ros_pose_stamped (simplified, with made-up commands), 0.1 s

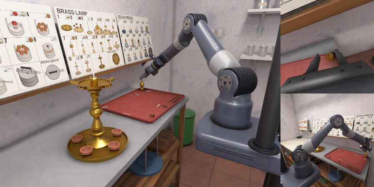R 682 -333 108, 72 0 -69, 0 -100 0, 51. Base. Camera 1 829 427, 49 -81 -31, -85 -52 0
pose: {position: {x: 0.6822, y: -0.3332, z: 0.1078}, orientation: {x: -0.919, y: -0.001, z: -0.394, w: 0.001}}
gripper: {position: 0.0513}
base: {forward: 0.0000, left: 0.0000, turn_left: 0.000}

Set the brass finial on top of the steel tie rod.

pose: {position: {x: 0.6916, y: -0.3342, z: 0.0819}, orientation: {x: -0.919, y: -0.001, z: -0.394, w: 0.001}}
